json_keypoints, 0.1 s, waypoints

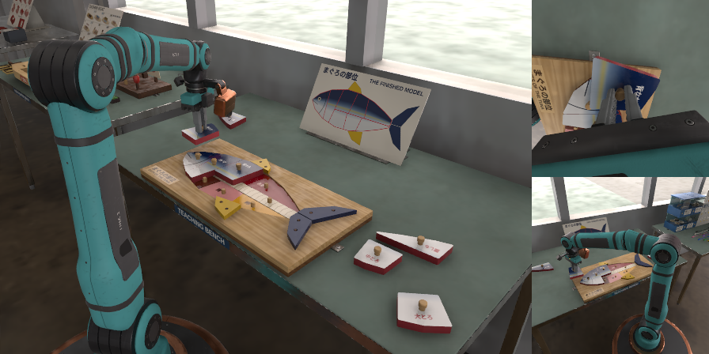R 600 195 104, 0 1 -100, 100 9 0, 15. Base. Camera -371 -709 663, 72 49 -49, 55 -83 -3
{"arm": {"points": [600.1, 194.0, 224.5, 583.0, 193.0, 104.4, 617.8, 196.2, 104.5]}, "base": [0.0, 0.0, 0.000]}

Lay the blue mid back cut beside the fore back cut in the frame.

{"arm": {"points": [572.7, 111.2, 224.4, 562.3, 109.7, 104.4, 582.2, 112.1, 104.4]}, "base": [0.1, -0.1, 0.000]}
